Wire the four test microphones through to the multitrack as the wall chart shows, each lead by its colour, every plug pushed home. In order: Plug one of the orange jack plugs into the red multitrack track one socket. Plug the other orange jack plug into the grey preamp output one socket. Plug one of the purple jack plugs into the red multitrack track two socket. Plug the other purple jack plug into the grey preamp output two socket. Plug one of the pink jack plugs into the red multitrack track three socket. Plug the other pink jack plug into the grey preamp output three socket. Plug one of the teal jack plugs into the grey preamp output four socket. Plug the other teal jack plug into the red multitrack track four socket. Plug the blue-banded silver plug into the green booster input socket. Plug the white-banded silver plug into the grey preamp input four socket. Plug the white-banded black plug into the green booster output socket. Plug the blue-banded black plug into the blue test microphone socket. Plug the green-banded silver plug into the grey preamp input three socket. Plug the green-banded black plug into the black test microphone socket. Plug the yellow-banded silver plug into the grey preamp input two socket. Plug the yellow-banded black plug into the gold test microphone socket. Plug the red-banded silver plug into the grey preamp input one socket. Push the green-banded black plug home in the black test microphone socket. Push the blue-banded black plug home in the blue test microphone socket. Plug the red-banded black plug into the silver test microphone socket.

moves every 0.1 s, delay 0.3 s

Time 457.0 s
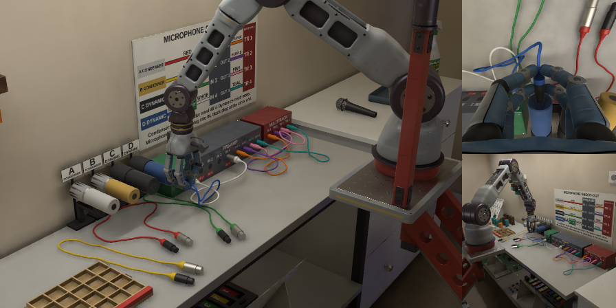C524 R468690625499600500437500422002t519492646i518509646m482515647r482486647e527555612

R495500504
R492500506500500500500
R491500507
R490499508
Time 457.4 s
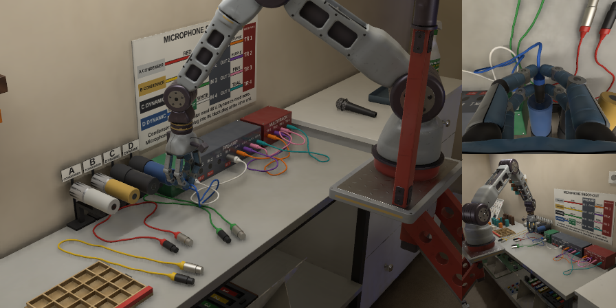C524 R468690625499600500437500422002t519492646i518509646m482515647r482486647e527555612

R490499508
hold
hold
R494499504
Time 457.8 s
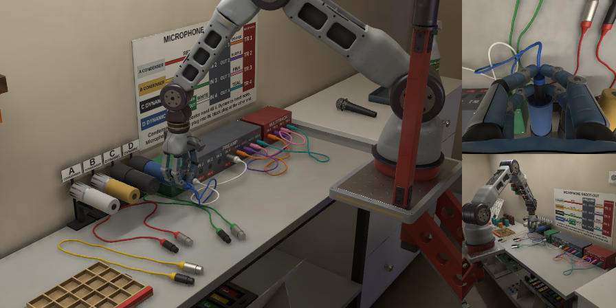C524 R466690627500600500438500422002t519492646i518509646m482515647r482486647e526556613

R497500502
R499500500
R501500499
R501500499
hold
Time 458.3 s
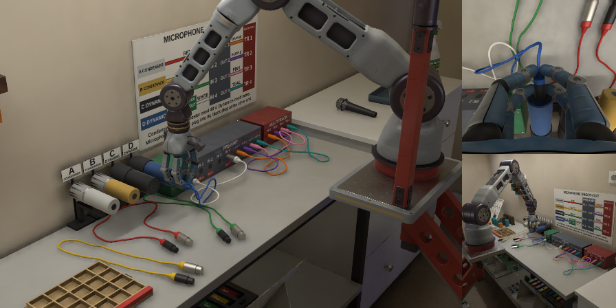C524 R466690627500600500438500422002t519492646i518509646m482515647r482486647e526556613

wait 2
Rt500519489i500472483m500470484r500530484
Rt500506495i500488492m500484492r500515492
Rt500491500i500507499m500502499r500497499
Rt500486501i500515501m500509500r500491500
Rt500485501i500517501m500510500r500490500
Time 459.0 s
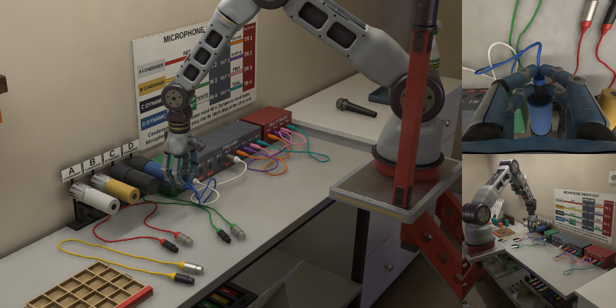C524 R466690626499600500437500422002t519492646i518509646m482515647r482486647e527556613

Rt500492500i500511501
Rt500498500i500503500m500503500r500497500
Rm500500501
R500498500m500499500
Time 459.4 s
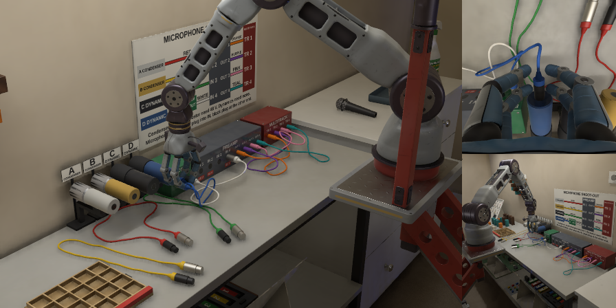C524 R467690626499600500437500422026t519478647i518520646m482521646r482479646e527556613

R501493499
R502487498r500501500
R503483498
R504481497500504500500
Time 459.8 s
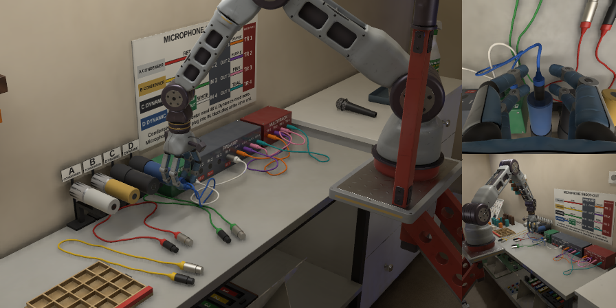C524 R467689626499600500437500422032t519476647i518524646m482524647r482476646e527555613

R506483496500510500500
R509488495500520500500
R512494493500532499500
R515498491500543499500
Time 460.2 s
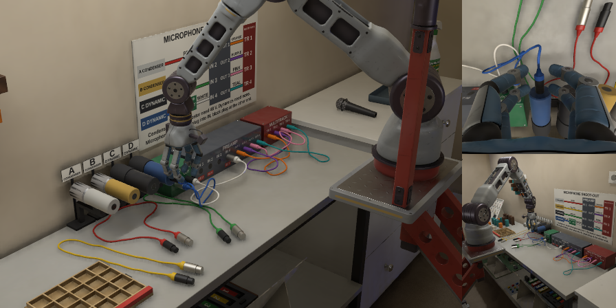C524 R468683625499600500436500423031t519476647i518524646m482524646r482477646e530551612

R517500490500550500500
R519500490500553500500
R519500489500555500500
R519500489500555500500
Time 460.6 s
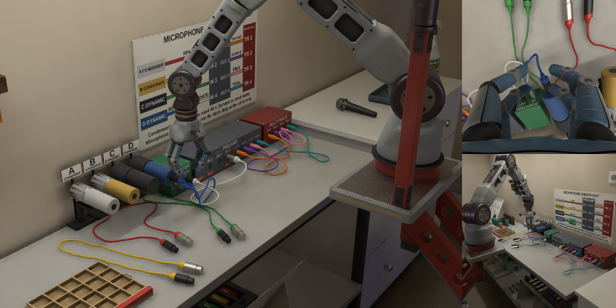C524 R474680622500600501406500465031t519476647i518524646m482524646r482477646e534545609

R519500489500555500500
R519500490500555500500
R519500489500555500500
R519499489500555500500
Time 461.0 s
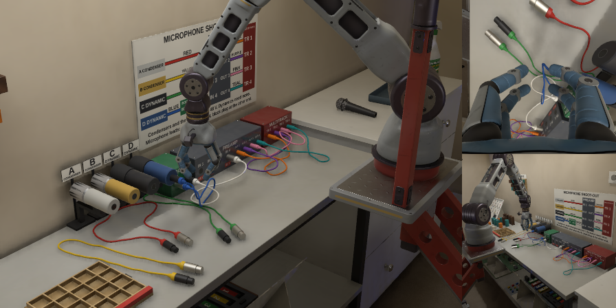C524 R482680617500600500409500542031t519476647i518524646m482524646r482477646e537541607

R519500489500555500500
R519500490500555500500
R519500490500555500500
R519501489500555500500
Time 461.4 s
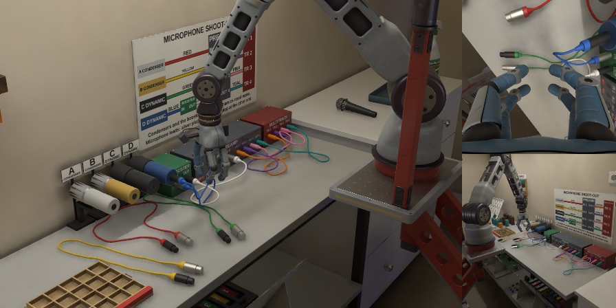C524 R489680613500600500457500590031t519476647i518524646m482524646r482477646e540539605

R519502489500554500500
R518506490500550500500
R515513492500544500500
R511520494500533499500
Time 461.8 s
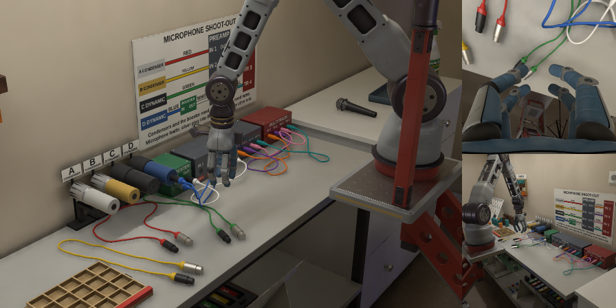C524 R497680609500600500535500594031t519476647i518524646m482524646r482477646e543536603

R507524496500521499500
R503526498500511500500
R502526499
R501522500
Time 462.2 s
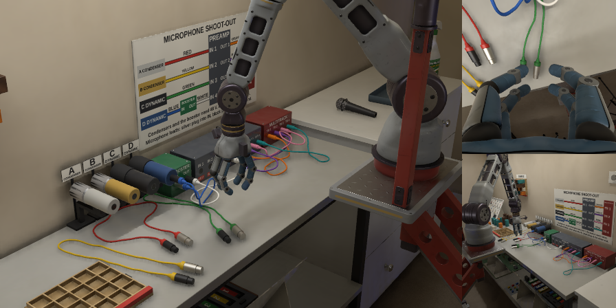C524 R503685606500600500583500556031t519476647i518524646m482524646r482477646e542537602

R500516500
R499509500
R500504500
hold
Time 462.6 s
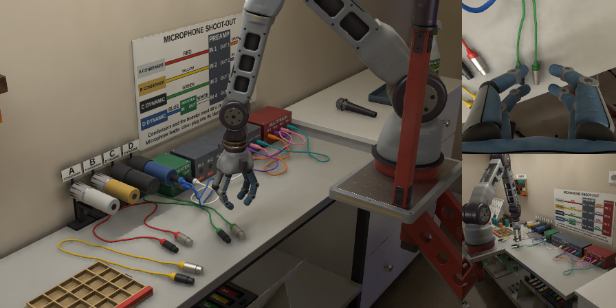C524 R504696605500600500588500547031t519476647i518524646m482524646r482477646e533545602

hold
R499507498
R499515496t500506498i500492498m500492498r500508498
R499523495t500501500i500499500m500499500r500501500
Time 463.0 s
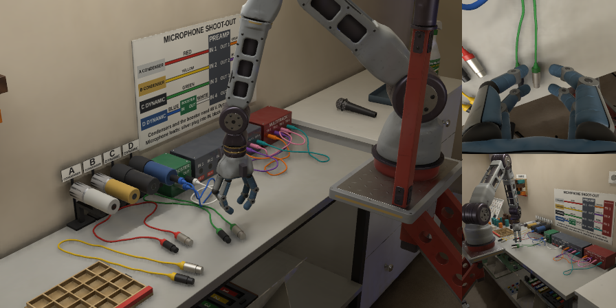C524 R504698605500600500588500547031t519476647i518524646m482524646r482477646e533546602

R500527495500501500500t500504499i500495499m500495499r500505499
R500527496t500499501i500502501m500502501r500498501
R500523498
R500515500
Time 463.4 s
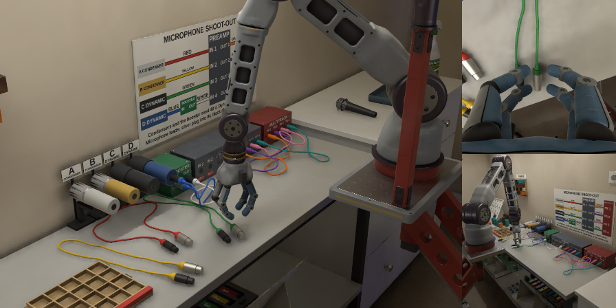C524 R503704604500600500588500547024t519480646i518520645m482520645r482481645e529550601

R500508500
R500503500
hold
hold
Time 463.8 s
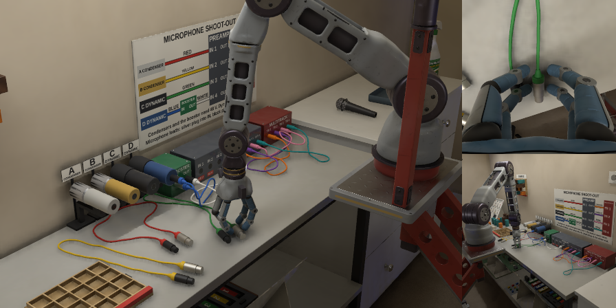C524 R503713603500600500588500547027t519479647i518521646m482521646r482479646e523559601

hold
Rt500503500i500497500m500497500r500503500
Rt500505500i500496500m500496500r500504500
Rt500505500i500496500m500495500r500504500
Rt500505500i500496500m500495500r500504500
Rt500505500i500496500m500495500r500504500
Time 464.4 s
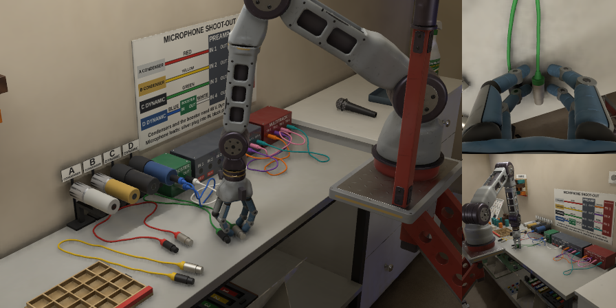C524 R503714603500600500588500547026t519479647i518521646m482521646r482479646e523559601

Rt500505500i500496500m500501500r500499500
Rt500505500i500496500m500501500r500499500
Rt500505500i500496500
Rt500505500i500496500
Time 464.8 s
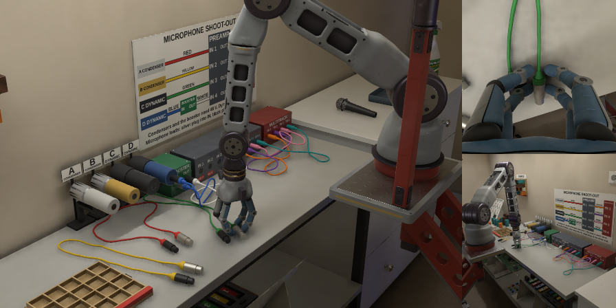C524 R503714603500600500588500547012t519487647i518515646m482517647r482483647e523559601

Rt500503500i500495500
Rt500504498i500494498m500492498r500507498
Rt500512494i500483492m500481493r500518493
Rt500519490i500474486m500472487r500527488
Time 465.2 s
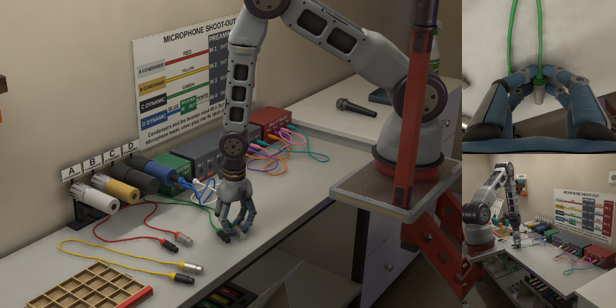C524 R503714603500600500588500547005t519492647i518512647m482518647r482482647e523559601

Rt500521489i500472484m500471485r500529486
Rt500516491i500477488m500477489r500523489
Rt500516492r500523490
hold
hold
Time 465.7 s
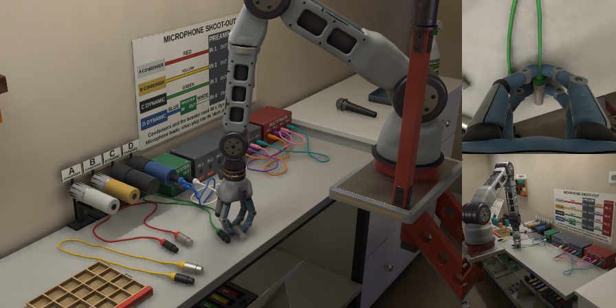C524 R503714603500600500588500547002t519493646i518511646m482515646r482485646e523559601

R500494500
R500486500
R500475500
R500468501500498500500
R500461505500493500500
R501458511500486500500
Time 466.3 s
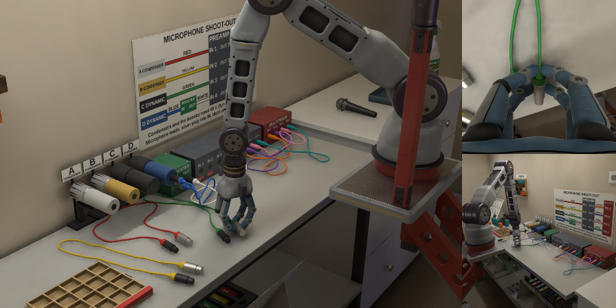C524 R503710603500600500588500547002t519493646i518511646m482515646r482485646e524557601

R501458520499474501500
R501461527498464502500t500517491i500476487m500475488r500524489
R502469532497459501500
R502477533497457501500t500519490i500473485m500472486r500527487
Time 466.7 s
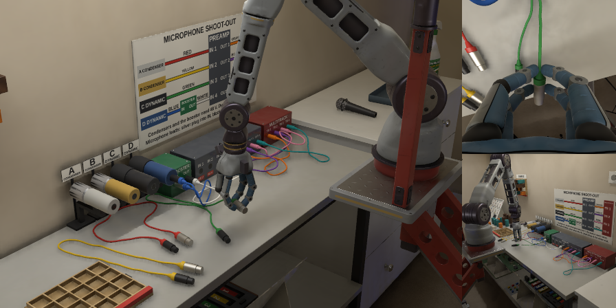C524 R504694606499600500581501559002t519493646i518511646m482515646r482485646e534544602

R501485534497455501500t500521488i500470483m500469484r500530485
R502491535497453501500t500522487i500469481m500468482r500531483
R501497536497452500500
R502500538497449499500
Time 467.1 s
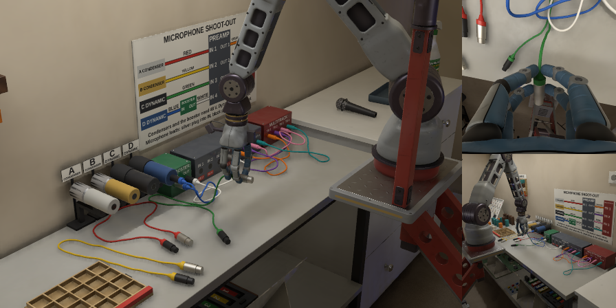C524 R504682619498600495534505594002t519493646i518511646m482515646r482485646e545535610

R502501540496446499500i500469482m500468483
R502500541496445498500
R501500541497444498500
R501500541498444497500
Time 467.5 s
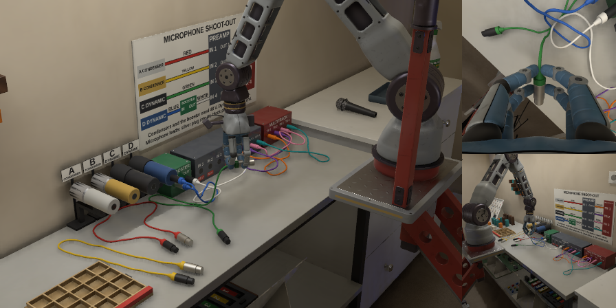C524 R505680634504600491464510593001t519493646i518510646m482515646r482485646e547536620

R501500541499445497500
R501501540499445497500
R502503540500445496500
R502509540501445496500
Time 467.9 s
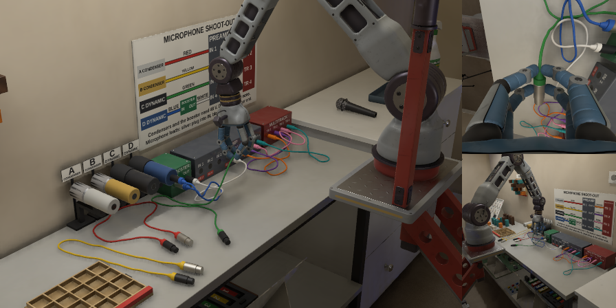C524 R506680652514599494409515538001t519493646i518510646m482515646r482485646e546541629

R502515538502447497500
R502523534502453498500
R501528527502462498500
R499533519501474499500
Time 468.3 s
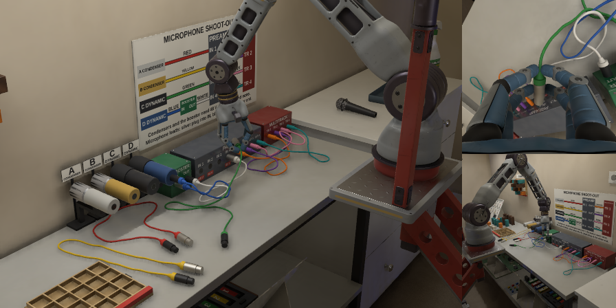C524 R507684671519598510413521454001t519493646i518510646m482515646r482485646e543547636

R497533512501485499500
R496531507501494500500
R496527504
R497521502
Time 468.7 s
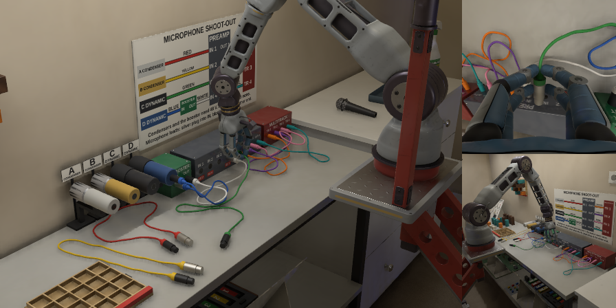C524 R507696681515597518439523424001t519493646i518510646m482515646r482485646e539556642

R498513501t499516492i500478489m500477489r500522490
R499506501
hold
hold
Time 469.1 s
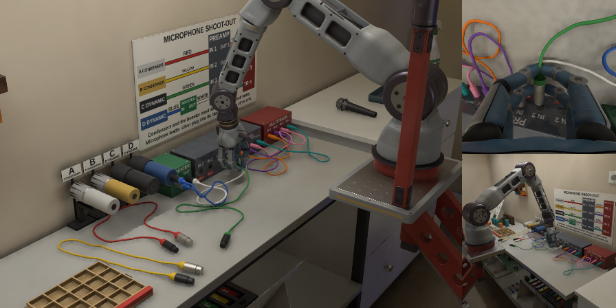C524 R505705682515597518440524424001t519493646i518510646m482515646r482485646e535562644

hold
R498500501500499500500
R496500503499497499500
R494500505499497499500
R494500507499497499500
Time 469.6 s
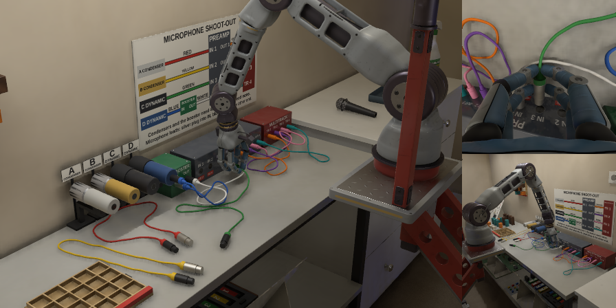C524 R505706682515597519440524423002t519493646i518511646m482515646r482485646e535563645

R492500507
R492500507
R493500505
R496500504
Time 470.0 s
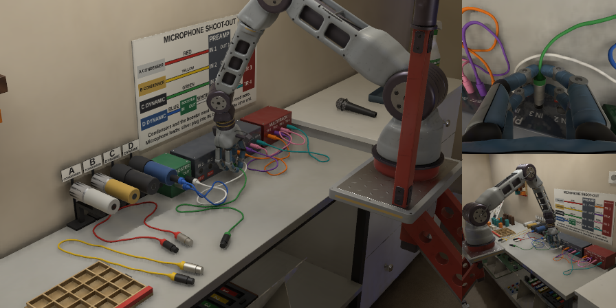C524 R503706684515597518444523421002t519493646i518511646m482515646r482485646e534565645

R497500502
R498500502t499518490i500474486m500474487r500526488
Rt499520489i500472484m500471485r500528486
Rt499522487i500469481m500468482r500531483
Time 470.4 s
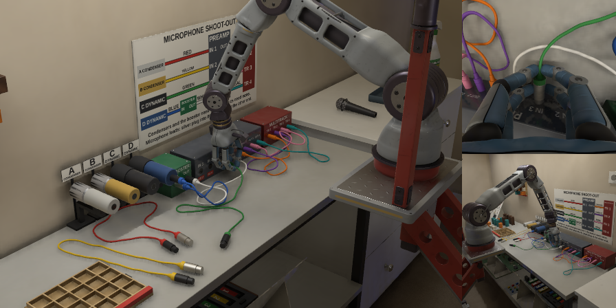C524 R500706686515597518444523421002t519493646i518511646m482515646r482485646e534566646

hold
R497500503i500469482m500468483
R495500504
R492500506
R491499507
R490499508
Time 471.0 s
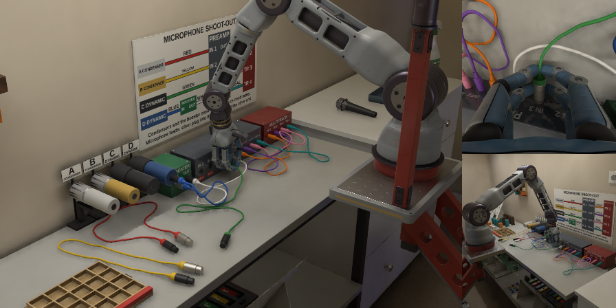C524 R500706687515597518444523421001t519493646i518510646m482515646r482485646e534567646

R490499508
hold
hold
R494500504501499501500
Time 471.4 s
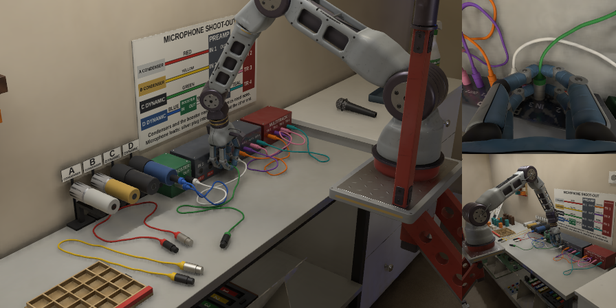C524 R498706688516597518444524421002t519493646i518510646m482515646r482485646e533568647

R496500503
R499500501
R500500500
R500500500
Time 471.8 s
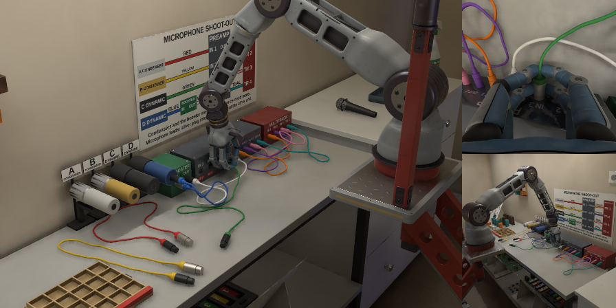C524 R498706688516597518444524421002t519493646i518510646m482515646r482485646e533568647

R500500500
hold
hold
Rt499519489i500473484m500471485r500528486
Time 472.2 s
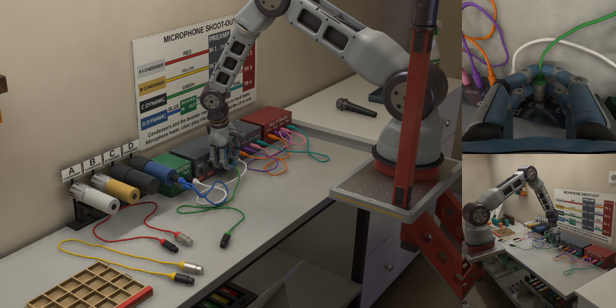C524 R499706688515597518444524421001t519493646i518510646m482515646r482485646e533567647

Rt499505495i500487493m500485493r500514493
Rt499490499i500506499m500502499r500498499
Rt499484501i500513501m500508501r500493501
Rt500484502i500515502m500509501r500492501
Rt500492501i500510501m500507501
Ri500503500m500502500r500497500
Rr500500501
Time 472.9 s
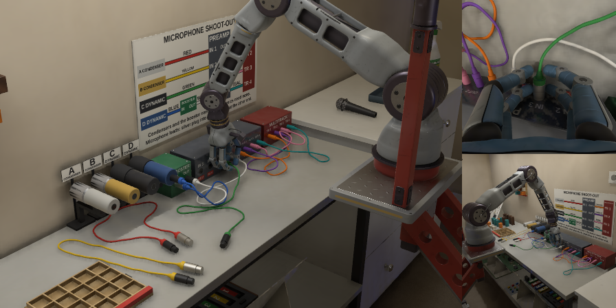C524 R499706687515597518444524421021t518481646i518518646m482519646r482481646e533567646

R500497500i500499500r500501500
R501491499
R501482499
R502474499
R502467494500498500500
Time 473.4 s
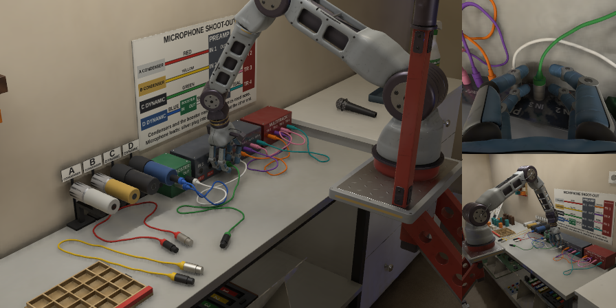C524 R499706688515597518444524420031t518477647i518524646m482523647r482476647e533567646

R503463487499494500500
R502463475498486501500
R501467461497477501500
R500475448497469501500
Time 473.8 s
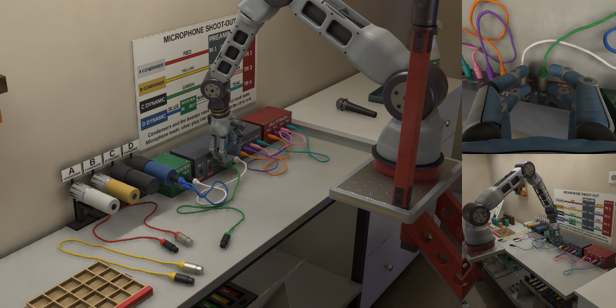C524 R499693686515597519446524419031t518477647i518523646m482523647r482477647e539556642

R500485441496465501500
R500493438495462501500
R499498437494461500500
R498500437494461500500
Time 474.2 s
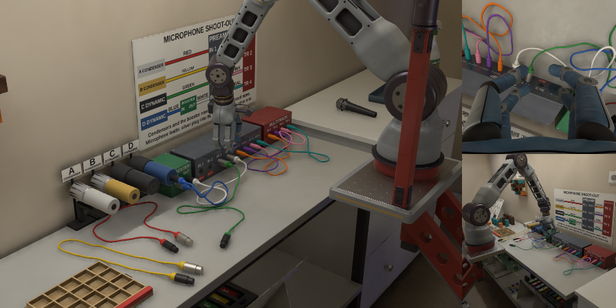C524 R500682671508598519472521406031t518477647i518523646m482523647r482477647e543544632

R498500437494462499500
R499500437495462498500
R498500437495461498500
R498501437495461497500
